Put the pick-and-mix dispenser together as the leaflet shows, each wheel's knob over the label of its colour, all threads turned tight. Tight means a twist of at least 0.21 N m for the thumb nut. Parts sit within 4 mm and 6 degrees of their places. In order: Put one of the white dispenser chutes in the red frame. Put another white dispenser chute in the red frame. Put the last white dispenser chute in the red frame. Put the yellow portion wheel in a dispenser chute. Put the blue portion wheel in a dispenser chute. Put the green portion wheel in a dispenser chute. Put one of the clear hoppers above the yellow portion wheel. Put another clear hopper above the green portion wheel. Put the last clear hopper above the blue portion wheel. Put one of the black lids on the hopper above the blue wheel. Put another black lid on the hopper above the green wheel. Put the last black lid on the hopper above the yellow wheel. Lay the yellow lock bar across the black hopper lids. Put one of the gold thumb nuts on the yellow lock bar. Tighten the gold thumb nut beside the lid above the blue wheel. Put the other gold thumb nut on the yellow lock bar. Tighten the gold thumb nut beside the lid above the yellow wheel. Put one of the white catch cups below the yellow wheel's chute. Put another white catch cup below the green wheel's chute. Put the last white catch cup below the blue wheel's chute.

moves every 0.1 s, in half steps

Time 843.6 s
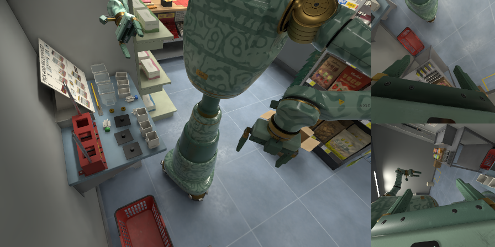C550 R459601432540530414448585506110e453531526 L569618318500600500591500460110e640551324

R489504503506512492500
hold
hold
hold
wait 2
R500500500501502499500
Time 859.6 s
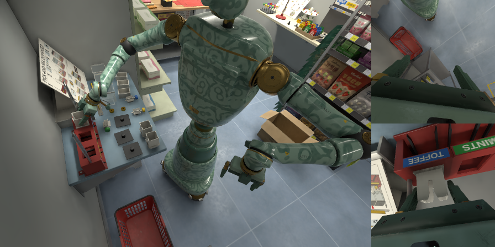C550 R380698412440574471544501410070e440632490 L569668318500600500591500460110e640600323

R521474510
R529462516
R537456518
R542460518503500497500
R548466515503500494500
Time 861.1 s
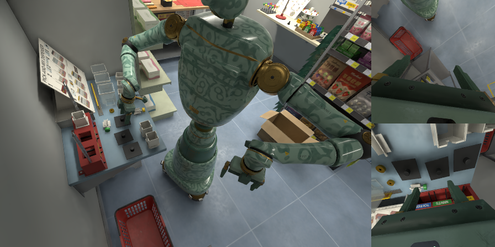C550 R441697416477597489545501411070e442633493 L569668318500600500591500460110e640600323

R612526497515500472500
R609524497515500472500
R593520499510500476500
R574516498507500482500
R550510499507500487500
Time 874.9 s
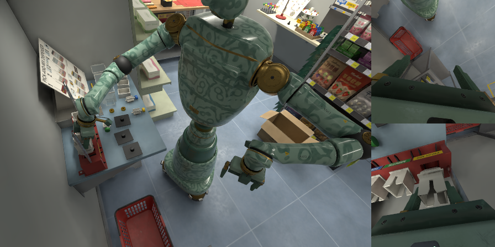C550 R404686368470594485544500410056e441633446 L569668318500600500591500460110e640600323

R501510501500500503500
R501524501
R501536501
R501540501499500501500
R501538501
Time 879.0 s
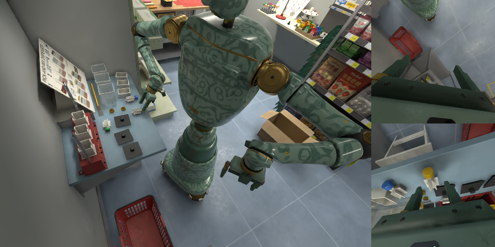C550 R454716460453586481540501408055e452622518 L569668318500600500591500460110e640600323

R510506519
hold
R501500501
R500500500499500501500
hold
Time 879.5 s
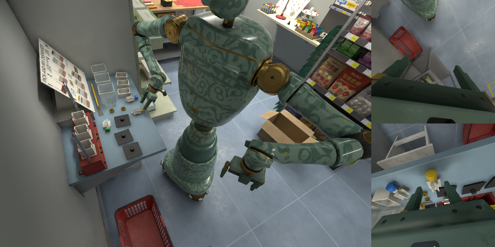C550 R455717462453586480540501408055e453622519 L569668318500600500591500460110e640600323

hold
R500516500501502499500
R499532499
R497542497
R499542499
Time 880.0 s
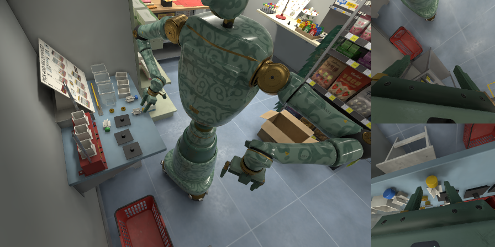C550 R455724461453586481539501408055e454626518 L569668318500600500591500460110e640600323

R500536500
R501526501
R501512501
hold
hold
R500500500500500500460
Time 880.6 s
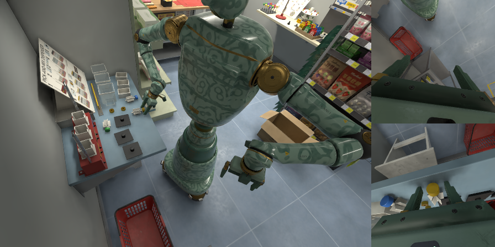C550 R455728461453586481539501408055e456630517 L569668318500600500591500460110e640600323

R500500500500500500460
R500498500500500500460
R500498500500500500471
R500496500
R500482500
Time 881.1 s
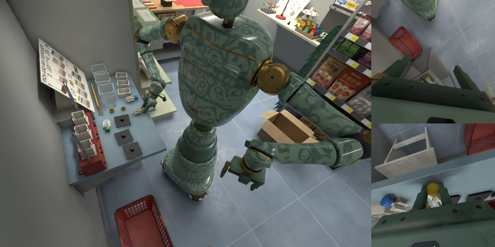C550 R455728461453586481539501408029e456630517 L569668318500600500591500460110e640600323

R500464497
R493450482
R485442459e479480493
R477444433e478496480
R470450415500498500500
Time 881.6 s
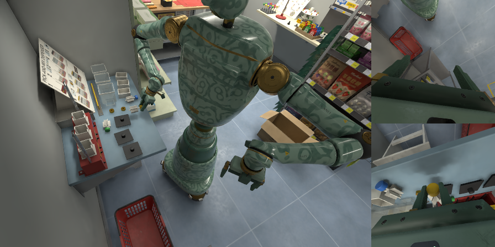C550 R452716453453586481539501408029e452626516 L569668318500600500591500460110e640600323

R466454405
R468454403
R469454405499498501500
R467454406
R466454405499498501500
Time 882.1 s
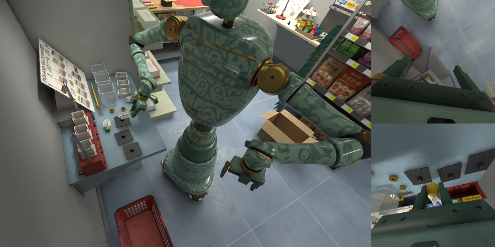C550 R444704429454586480540501408029e448634505 L569668318500600500591500460110e640600323

R466454405e481528432
R466454405500498500500
R466454405
R467454406
R466454408499498501500
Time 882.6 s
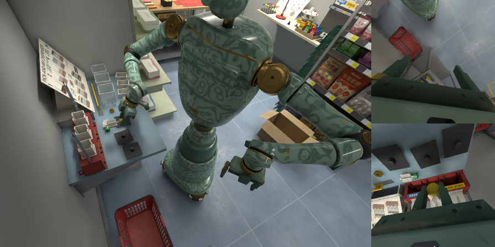C550 R435692404454587480541501409029e445641485 L569668318500600500591500460110e640600323

R462458406
R456464409499498501500
R446472410e488490419
R439482417
R440494435497498500500
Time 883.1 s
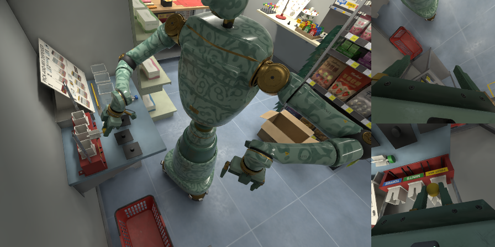C550 R422684380454587479542501409029e442640463 L569668318500600500591500460110e640600323

R444502454
R458506474499498501500
R475506485
R487504496
hold
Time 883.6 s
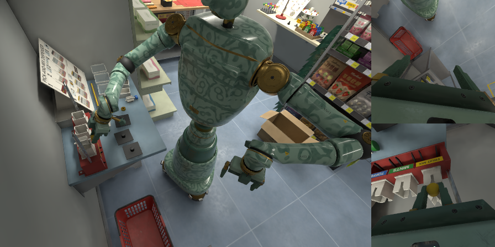C550 R413685372455587478543500410029e442639456 L569668318500600500591500460110e640600323

hold
hold
hold
R500518503
R500536503
R501546501
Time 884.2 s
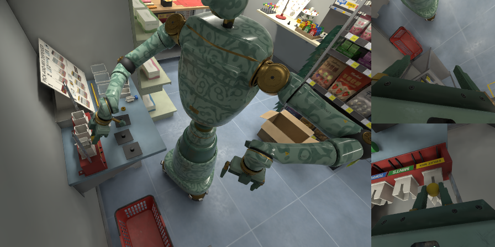C550 R412689372455586478543500410029e443640457 L569668318500600500591500460110e640600323

R500544500
R500540500
R501538501
R501532501
R500524500
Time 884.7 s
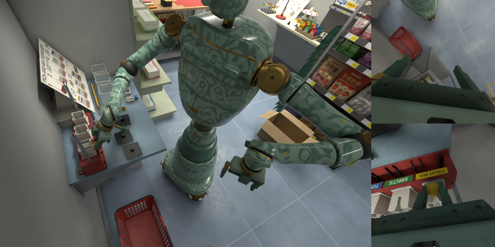C550 R412699372455586478543500410029e445643456 L569668318500600500591500460110e640600323

R500512500
hold
hold
R501502501503500500516
hold
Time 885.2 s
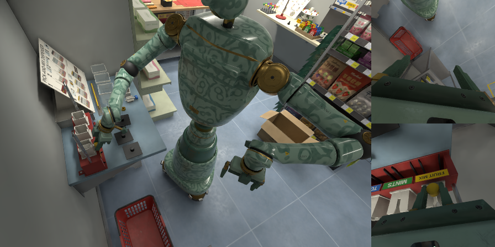C550 R412701372454586479543501410043e446644455 L569668318500600500591500460110e640600323

hold
hold
R504490504
R513474507e490492513
R520460512
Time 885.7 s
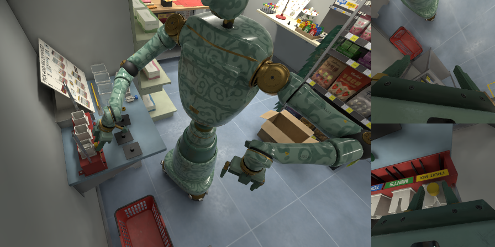C550 R414699373454586479543501410045e445643456 L569668318500600500591500460110e640600323

R525452515
R528454526500500500510
R528468543
R524490565500498500500
R520510587
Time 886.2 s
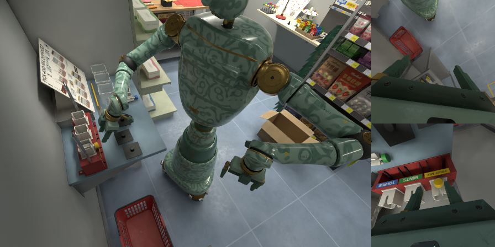C550 R420690382454586478544501410055e443642467 L569668318500600500591500460110e640600323

R518522599
R518526605501498499500e498476599
R518526608e500466600
R520526609501498499500e504460599
R520526606e507456593
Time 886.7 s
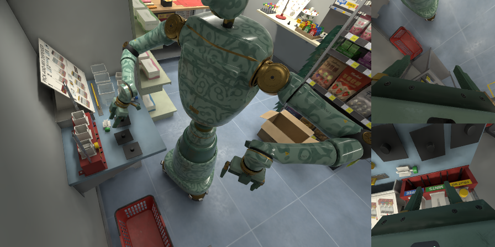C550 R425696409455586478546501411055e443636492 L569668318500600500591500460110e640600323

R520526606500498500500e509448586
R520528606500498500500
R520526606
R517526606500498500500
R517526606
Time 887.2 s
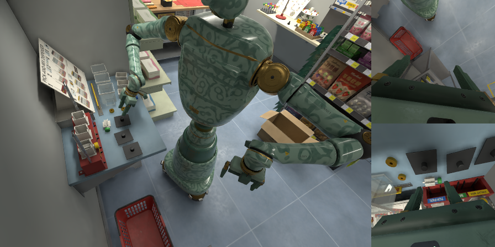C550 R430703437455586477547501412055e446621512 L569668318500600500591500460110e640600323

R518526605501498499500
R520526606501498499500
R518526605
R518526608500498500500
R517526606
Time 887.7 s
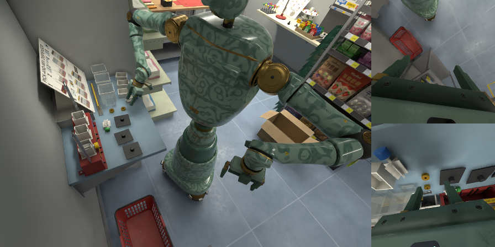C550 R435710465455586476549501413055e448605520 L569668318500600500591500460110e640600323

R518526605500498500500
R517524598
R513520582
R510514560
R508508540501498499500
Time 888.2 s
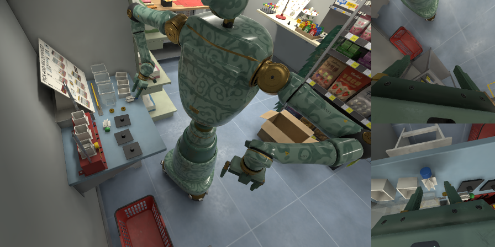C550 R439716488456586475550501413055e448601522 L569668318500600500591500460110e640600323

R504504521
R501502510
hold
hold
hold
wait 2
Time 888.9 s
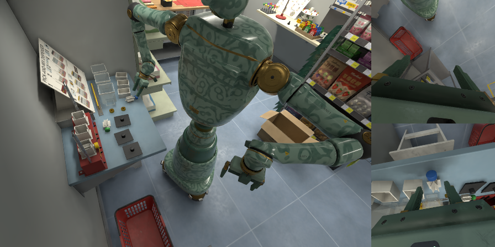C550 R439717491457587475551501414055e448600522 L569668318500600500591500460110e640600323

R499516499499502501500
R497532497
R497542497
R499542499
R500536500
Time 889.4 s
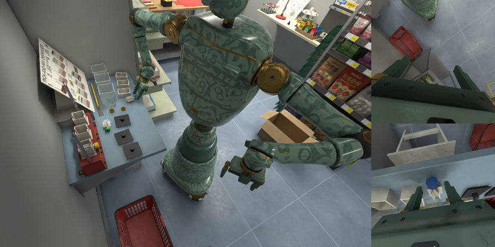C550 R438725490456586475550501413055e450608523 L569668318500600500591500460110e640600323

R500524500
R500512500
hold
hold
hold
R500498500501500501460
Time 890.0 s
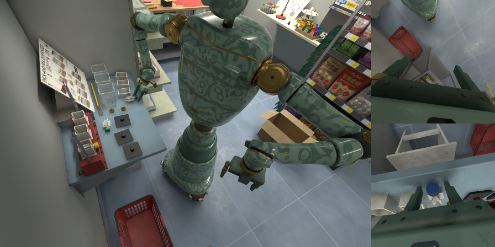C550 R439728490456586475550501413055e451612523 L569668318500600500591500460110e640600323

R500500500500500500460
R500500500500500500460
R500500500500500500490
R500490500500500500490
R500474500500500500490
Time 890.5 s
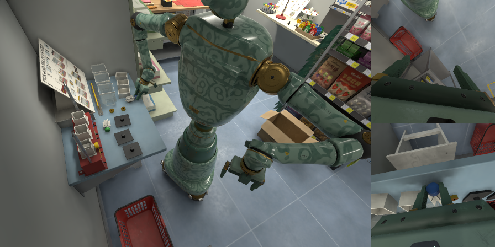C550 R439727490456586475550501413029e451611523 L569668318500600500591500460110e640600323

R499454493
R498438475
R492432452500502500500
R487436429
R484436415499502501500
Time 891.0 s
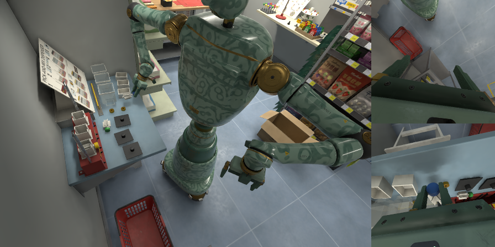C550 R437713481455586476549501413029e448600522 L569668318500600500591500460110e640600323

R484436412
R484436412500502500500
R484438415
R483438413
R483438413
